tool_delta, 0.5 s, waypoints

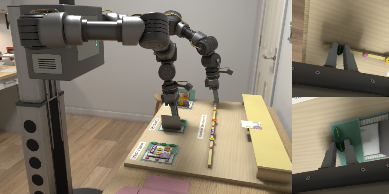R 132 438 1092, 20 98 -5, -25 0 -97, 20. L 366 430 1315, 20 98 -5, -27 0 -96, 15. Base. Camera 474, 0 30 95, 100 0 0

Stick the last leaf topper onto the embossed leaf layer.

R505500495500500499500 L505500473500500500492 B500500500
